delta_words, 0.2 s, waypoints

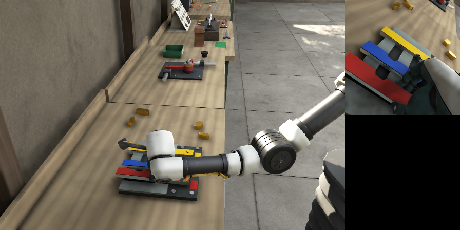R -72 679 792, -13 99 1, 7 0 100, 24, tips 17 28 124, 21 67 126, 3 66 125, -12 66 121, -27 63 109. Base. Camera 723, -1 50 87, 100 1 0

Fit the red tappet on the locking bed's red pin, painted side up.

R down 2 away 1 tipright 1 close 15t502534486i499479493m501490496r501496498 B500500500
